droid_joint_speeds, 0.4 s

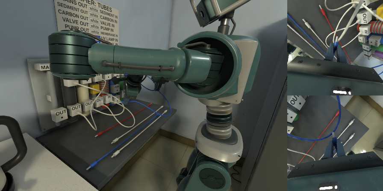R joints 107 43 -111 135 -108 90 -50, 374 -191 192, 34 -25 -91, -61 -79 -1, 12. L joints 96 53 -102 139 -124 71 -41, 393 131 193, 48 -19 -85, 59 -65 48, 12. Torso joints 482. Base. Camera -9 631 427, 49 -82 -30, -85 -52 4

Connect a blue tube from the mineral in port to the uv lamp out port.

[0.02, 0.23, -0.06, 0.04, -0.18, -0.21, -0.61, 1.00, -0.21, -0.62, 0.10, -0.19, -0.37, -0.13, 0.14, 1.00, 0.001, 0.000, 0.000, 0.000]
